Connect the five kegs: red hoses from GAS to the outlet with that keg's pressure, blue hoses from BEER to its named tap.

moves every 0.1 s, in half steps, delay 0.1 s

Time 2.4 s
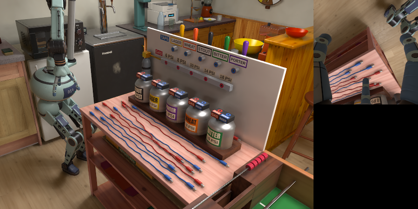C529 R368675610500600500540500592142t500418647i571541647m429541647e352560679

hold
R500496500
R500484500e500484500
R501470498e498468499
R503458500e497458500
R503448500e496456505
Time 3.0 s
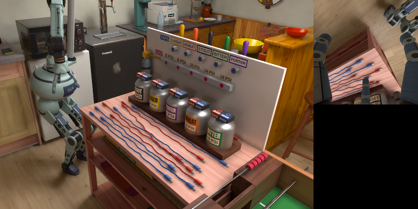C529 R368670610500600500540500592142t500418647i571541647m429541647e352556679

R501448498e496456505
R500456500e497458500
R500462500e498458499
R501460498e498456496
R501460498e498454496
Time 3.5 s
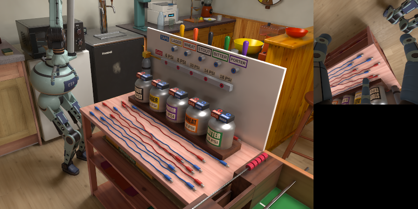C529 R369657610500600500540500592142t500418647i571541647m429541647e351545680

R503460500498500499500e498452496
R502462501e498452493
R499464502e499452489
R497474500502500501500e500454482
R496492502e500472484
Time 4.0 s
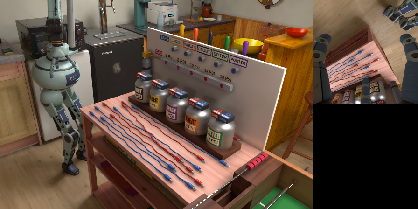C529 R369646610501600499540500592142t500418647i571541647m429541647e351532678

hold
hold
hold
hold
hold
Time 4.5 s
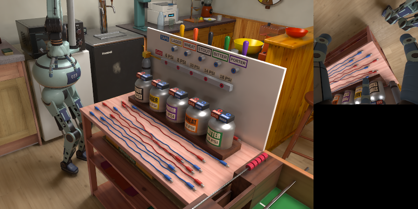C529 R368646611501600500540500592142t500418647i571541647m429541647e351528676

B501497502
B502490507
B504481512
B505475516
B505473518
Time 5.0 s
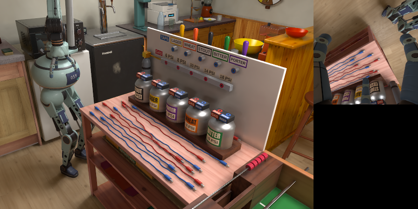C529 R370646604501600500537500593142t500418647i571541647m429541647e350528670

B505474517
B504479514
B503487509
hold
B500500501
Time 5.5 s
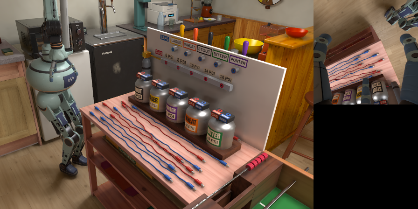C529 R373646596501600500532499595142t500418647i571541647m429541647e350528661

B500500501
B500498501
B501496502
B501495503
R500500500 B501494504
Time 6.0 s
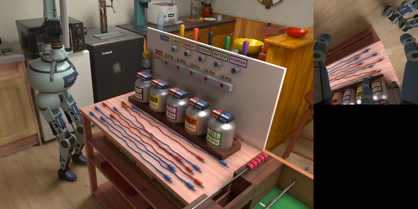C529 R373646596501600500532500595142t500418647i571541647m429541647e350528660

B501494504
B501494504
B501493504
B502492505
B502491506
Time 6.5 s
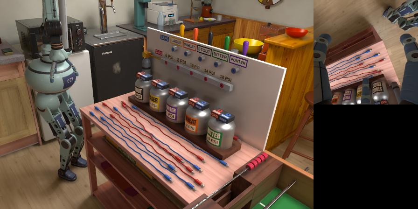C529 R374646593501600500531500595142t500418647i571541647m429541647e350528657

B502491506
B502491506
B502490507
B502490507
B502490507
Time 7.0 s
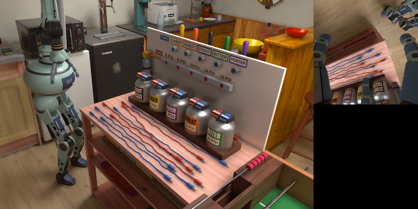C529 R376646589501600500528500596142t500418647i571541647m429541647e350528653

B502489507
B502489507
B502490507
B502490507
B502490507
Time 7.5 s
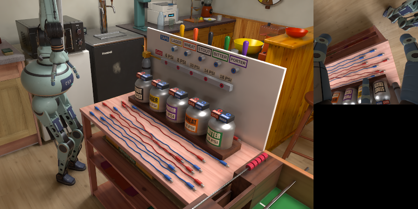C529 R378646583501600500525500597142t500418647i571541647m429541647e351528646

B501490506
B501490506
B502491506
B502491506
B502492505
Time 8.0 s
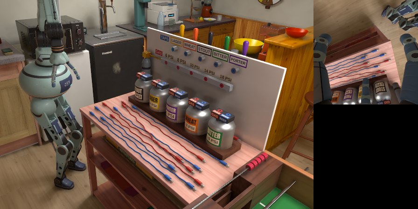C529 R379646580501600500523500597142t500418647i571541647m429541647e351528642

B501493505
B501493505
B501494504
B501495503
B501495503
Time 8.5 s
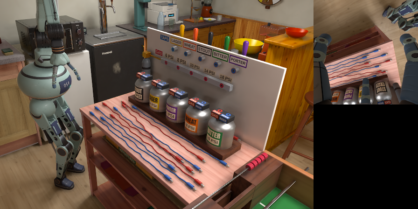C529 R381646576501600500521500598142t500418647i571541647m429541647e351528638

B501496503
hold
B500498501
hold
hold
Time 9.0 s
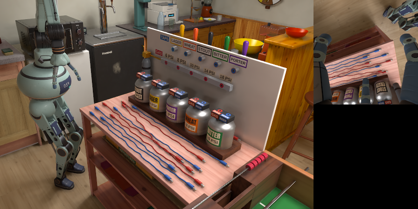C529 R382646575501600500521500598142t500418647i571541647m429541647e351528637

hold
hold
hold
hold
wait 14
B499498504
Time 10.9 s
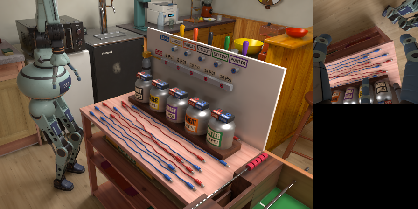C529 R381646575501600500521500598142t500418647i571541647m429541647e351528637

B497494510
B494489517
B492485523
B490482529
B488478535
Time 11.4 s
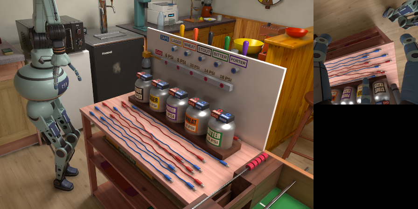C529 R383646574501600500515500599142t500418647i571541647m429541647e349528634

B486475540
B485472545
B484469550
B483466554
B482465556
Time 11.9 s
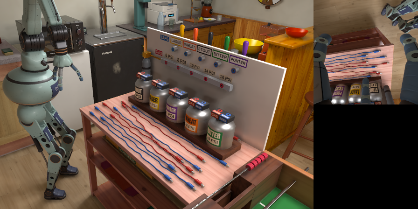C529 R387646570501600500498500600142t500418647i571541647m429541647e344528624

B482463559
B481462561
B481461561
B480460562
B480461562
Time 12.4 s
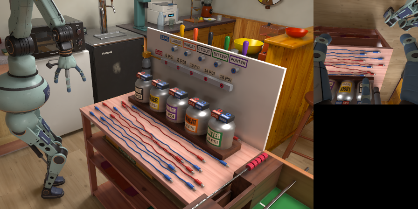C529 R394646566500600500473500596142t500418647i571541647m429541647e339528606

B481462562
B482463559
B482464557
B482466554
B484469550
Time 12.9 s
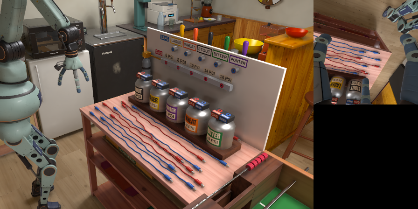C529 R402646564500600500453500588142t500418647i571541647m429541647e339528591

B485472545
B487475541
B488478536
B490481530
B492485524
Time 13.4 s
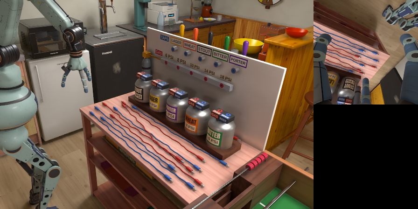C529 R407646563500600501440500580142t500418647i571541647m429541647e341528581

B494489518
B496493511
B498497505
B500499501
B501497500
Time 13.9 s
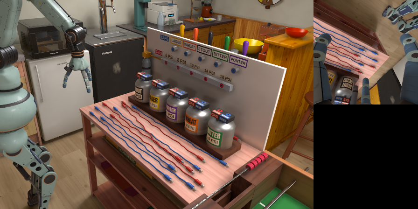C529 R408646563500600501437500578142t500418647i571541647m429541647e342528578

B501494500
B501492500
B501489500
B501487500
B502485500
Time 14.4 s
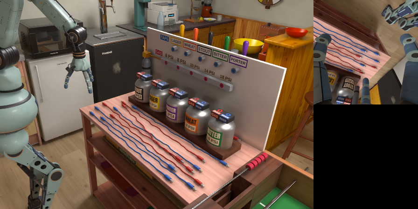C529 R411646561500600501437500578142t500418647i571541647m429541647e344528576

B502482500
B502480500
B503478500
B503476500
B503474500
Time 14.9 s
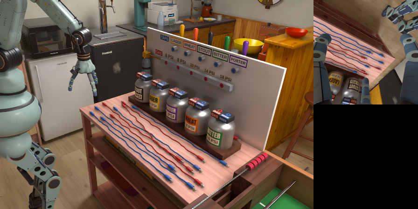C529 R419646553500600501437500578142t500418647i571541647m429541647e351528569

B503472500
B504471500
B504469500
B504468500
B504467500
